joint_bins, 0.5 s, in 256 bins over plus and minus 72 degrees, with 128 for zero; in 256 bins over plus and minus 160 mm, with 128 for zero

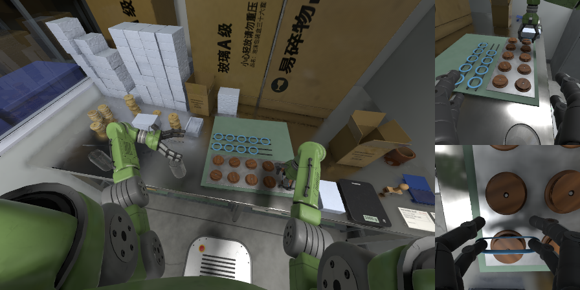R joints 16 -24 82 42 49 -126 30, 465 -282 819, 0 9 -100, 100 -1 0, 59, tips 19 -37 147, 18 38 147, -18 38 146, -18 -38 146. L joints 35 -4 80 18 130 -153 57, 505 239 978, 15 -90 -40, -99 -17 -1, 126, tips 19 73 146, 18 -73 147, -18 -73 147, -18 73 147. Torso joints 683. Base. Camera 108 10 1523, 61 8 -79, 13 -99 0

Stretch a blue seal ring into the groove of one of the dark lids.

128 129 120 130 123 136 122 120 128 128 128 128 128 128 128 128 128 128 129 128 128 128 128 128 128 128 128 255 128 128 128 128 128 128 128 128 128 128 128 128 128 128 128 128
